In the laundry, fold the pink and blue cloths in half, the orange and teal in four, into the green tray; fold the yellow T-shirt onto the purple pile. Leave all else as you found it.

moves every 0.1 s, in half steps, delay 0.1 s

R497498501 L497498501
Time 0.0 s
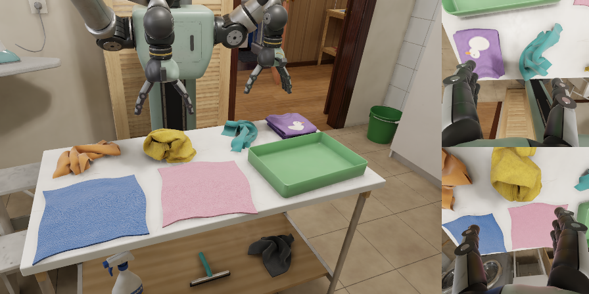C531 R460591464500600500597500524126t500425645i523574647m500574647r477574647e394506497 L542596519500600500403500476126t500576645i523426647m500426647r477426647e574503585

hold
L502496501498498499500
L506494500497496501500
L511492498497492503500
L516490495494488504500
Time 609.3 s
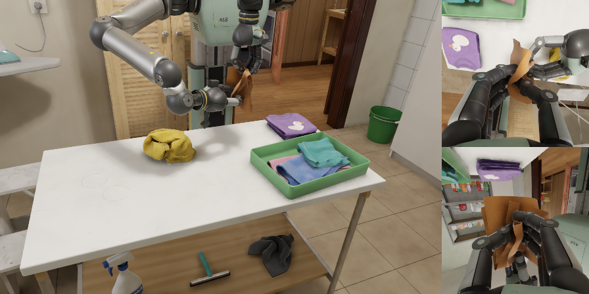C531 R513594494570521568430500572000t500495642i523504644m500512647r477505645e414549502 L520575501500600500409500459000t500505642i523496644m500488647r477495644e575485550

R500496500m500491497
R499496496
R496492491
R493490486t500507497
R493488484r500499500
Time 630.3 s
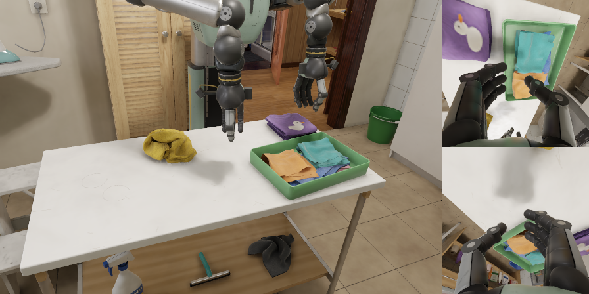C531 R510603453508600500513499599030t500475645i523523646m500523647r477523647e445514491 L573596491505599487541486410031t500525645i523477647m500477647r477477647e611502557

R553504499504534501500t500503500i500499500m500498500r500498500e566500497 L515488546504500503500t500502500i500498500m500498500r500498500
R553506501504534501500t500501500i500499500 L513490546t500501500i500499500r500499500
R553508503504534503500t500502500i500499500e565510501 L512490543504500501500t500503500i500497500m500497500r500497500
R552510505504534503500t500501500i500499500m500499500r500499500e569506504 L510490541504500501500t500501500i500499500m500499500r500499500
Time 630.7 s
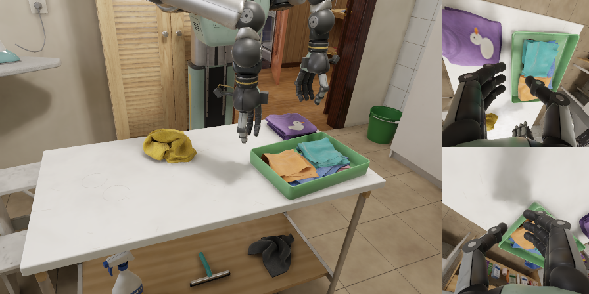C531 R521605452507600501536496593027t500477645i523522646m500522647r477522647e457514491 L576594500504599489541488410034t500527645i523475647m500475647r477475647e617500563

R552512505504532501500i500499500e566510505 L508490540504500501500t500503500i500497500m500497500r500497500e514488519
R554512505502532500500t500501500i500499500m500499500r500499500 L506492542504500503500t500501500i500499500m500499500r500499500e510482520
R560514506502534500500t500502500m500499500 L505492544505500503500t500503500i500497500m500497500r500497500e512486521
R567516510502534500500t500506498i500498499m500497499r500497499 L505490544505500503500t500501500i500499500m500500499r500499500
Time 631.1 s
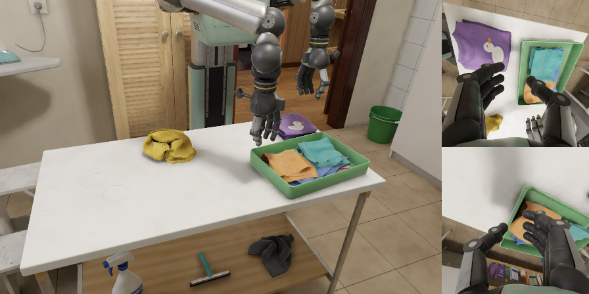C531 R533607452506600503559494581025t500478645i523521646m500521647r477521647e471516492 L578593509503600492541491409039t500529645i523473647m500472647r477472647e621497568

R567520510502532500500t500501500i500501500m500499500r500500501 L505492544505500503500t500504500i500497500m500497500r500497500
R565522509502534498500t500503499i500498500m500498500r500498500 L504492542506500501500t500501500i500499500m500499500r500499500
R555522509502534498500t500499501i500500501m500500501r500500501 L501492535506500501500t500504500i500496500m500496500r500497500e505492513
R541524508502532500500i500501500r500499499 L501494527505500503500t500501500i500499500m500499500r500499500e500488510
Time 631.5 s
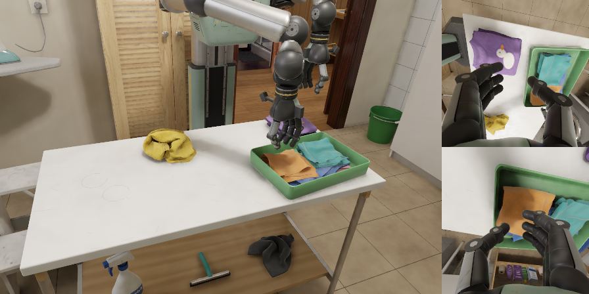C531 R548612454506600504578493563021t500481644i523520646m500519646r477520647e487522496 L580591518501600496541496409043t500531645i523470647m500471647r477470647e625496573

R523526507500524500500t500503499i500499499m500498499r500497499 L499496516505500503500t500503500i500497500m500497500r500497500
R507528504500516498500t500500501i500498500m500499500r500499500 L498498508
R498536502500508498500
R496538501t500499501
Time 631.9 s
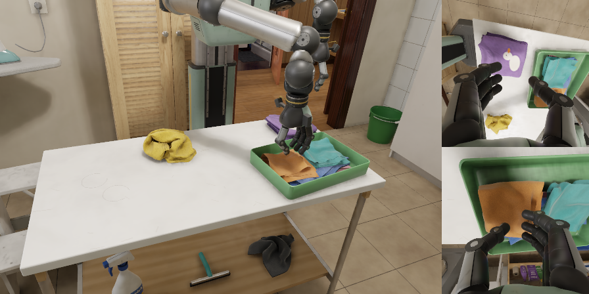C531 R555618455507600504588492546019t500482644i523519646m500518646r477518646e495528499 L580590522500600499541499409047t500533645i523468647m500468647r477468647e626494576

R497540504
R497538504 L498498502
R497532505
R497522504t500498500i500501500m500501500r500501500
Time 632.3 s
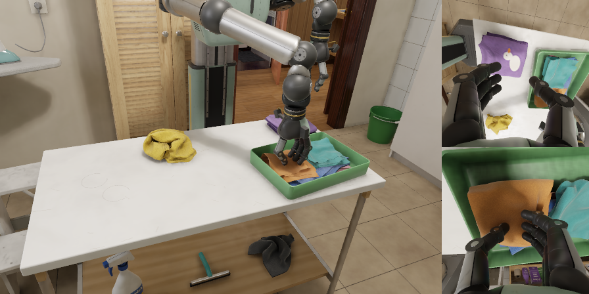C531 R555627455507600504589492546020t500481645i523518646m500518647r477518647e497534500 L580591522500600499541499409049t500534645i523467647m500468647r477467647e626494576

R497514504t500497500m500502500 L498498502
Rm500501500
Rt500493500i500504500m500504500r500505500
R497502504t500495500i500502500m500502500r500503500
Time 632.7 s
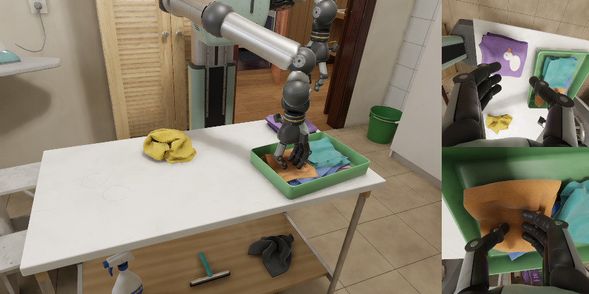C531 R555630455507600504589492546020t500481644i523519646m500519647r477518646e498536501 L580590522500600499541499409049t500534645i523467647m500468647r477467647e626494575

R499502504500500502500t500491500i500506500m500506499r500507500
R499502506t500493501i500504501m500505500
R501502506t500489501i500508500m500509500r500509501
R501502506r500508501
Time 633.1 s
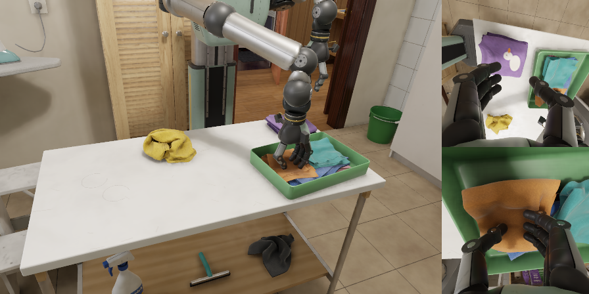C531 R556630455507600504589492546026t500477644i523522646m500521646r477521646e499536502 L580590522500600499541499409049t500534645i523467647m500468647r477467647e626494575

R501502506t500487501i500509500m500510500r500511501
R501502506m500508501
R500502508t500485501i500509500m500512501r500512500
R502502509500500502500r500511501
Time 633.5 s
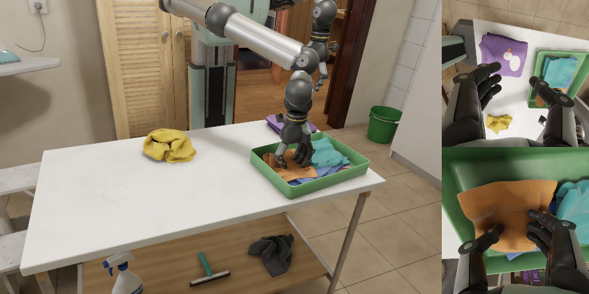C531 R557630455507600503589492545040t500471644i523529646m500529646r477528646e501537503 L580590522500600499541499409049t500534645i523467647m500468647r477467647e626494575

R502502509t500484501i500510500m500511500r500512500
R502502509t500485501i500510500m500505500r500509500
R501502506t500486500i500510500m500501500r500508499
R499502506t500494500i500504501m500500501r500504500
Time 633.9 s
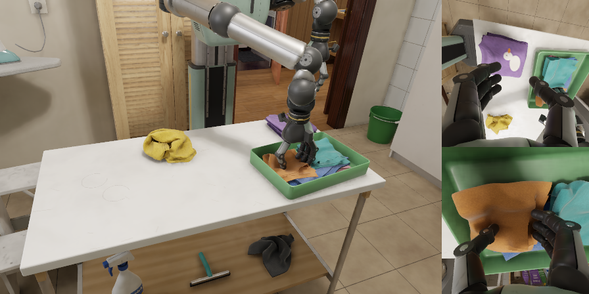C531 R558630456506600503589493545061t500460645i523537646m500539646r477540646e503537504 L580590522500600499541499409049t500534645i523467647m500468647r477467647e626494575

Rt500508499i500495500m500497500r500496500
Rt500517499i500490500m500494500r500491500
Rt500519498i500489499m500493499r500489500
hold
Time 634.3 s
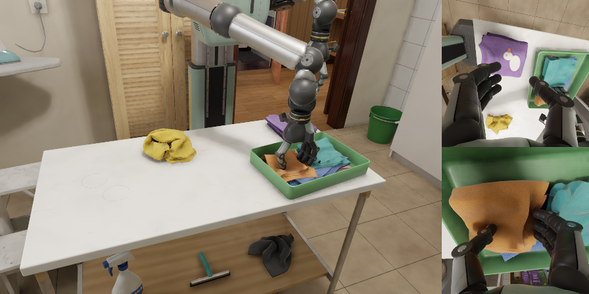C531 R559630456506600503589494545059t500460644i523537646m500537647r477540646e504537505 L580590522500600499541499409049t500534645i523467647m500468647r477467647e626494575

Ri500494500m500495500r500494500
Rt500505500i500495500m500496500r500495500
Rt500501501r500497500 L496500501
Rr500498500
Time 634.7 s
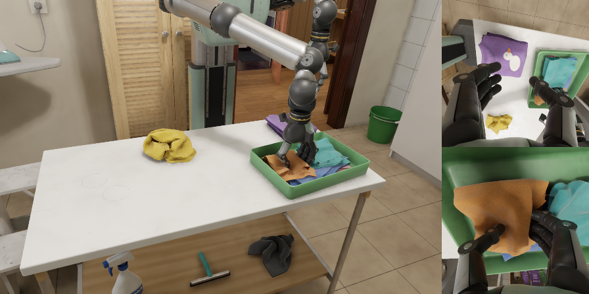C531 R559631456506600503589493545040t500474643i523528646m500531646r477531646e504537505 L580590522500600499541499409049t500534645i523467647m500468647r477467647e626494575

Rt500499501
Rt500499501i500499501
Rt500498501
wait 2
R495488505
R493474505498498500500
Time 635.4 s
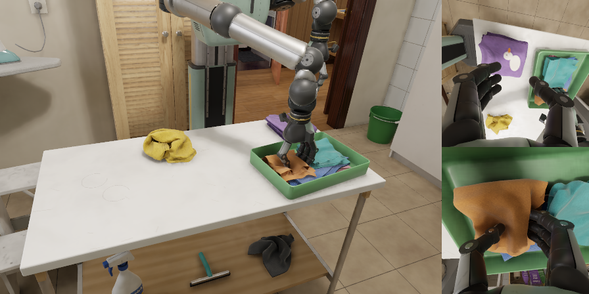C531 R559630457506600503589493545039t500473644i523527647m500530646r477530646e504537505 L580591522500600499541499409049t500534645i523467647m500468647r477467647e626494575

R491458504 L496498501
R491448506500496500500
R490448508500494500500t500497500i500503500
R488458508500490500500t500496500i500504500m500500501
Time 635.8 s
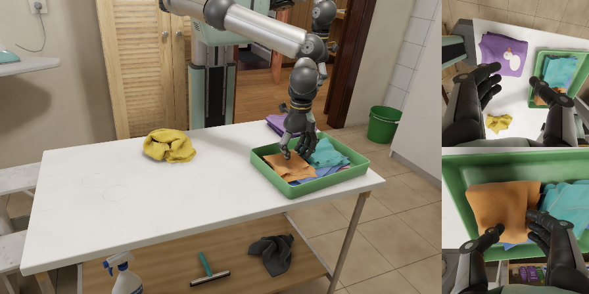C531 R558621457506600503588494548040t500472644i523526647m500530646r477530646e499531501 L579591522500600499541499409049t500534645i523467647m500468647r477467647e626494575

R485464505500482500500t500493500i500507500m500504500r500504500
R480468506498474500500t500497500i500502500m500501500r500501500
R472468507496470499500t500495500i500504500m500504500r500504500
R466470507496470497500t500498500i500502500m500502500r500502500e455466482 L498498502
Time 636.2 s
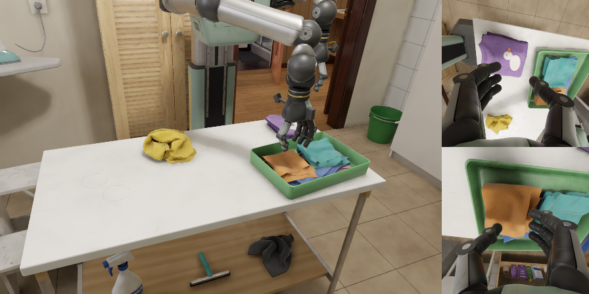C531 R555614458506600502579494561047t500467644i523531647m500531646r477531646e493525498 L580591522500600499541499409049t500534645i523467647m500468647r477467647e626494575

R460472506498470498500t500497500i500503500m500503500r500503500e454468484
R452474504498470500500
R448476504496470499500i500501500m500501500
R442478504496470499500t500500501r500500501
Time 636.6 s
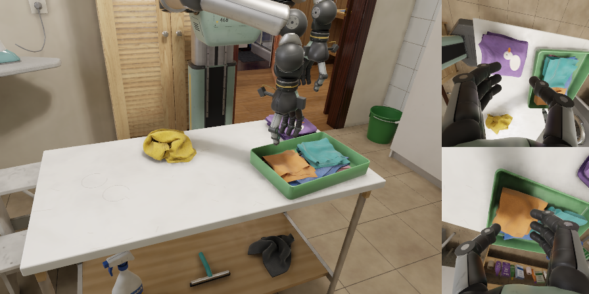C531 R546608459506600501563496578052t500465644i523534647m500534646r477534646e481518494 L580591522500600499541499409049t500534645i523467647m500468647r477467647e626494575

R436480505498470500500
R432484504498470500500i500499500m500499500r500499500
R426486503496470497500t500501500
R423490505498470498500
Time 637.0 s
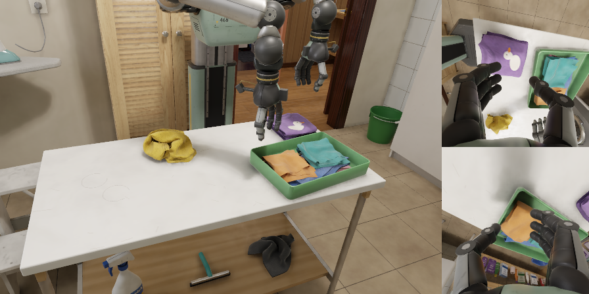C531 R532604459507600499543498590052t500465645i523534647m500534646r477534647e466513491 L580591522500600499541499409049t500534645i523467647m500468647r477467647e626494575

R434492505498476500500
R454496503498484500500
R477498503
hold
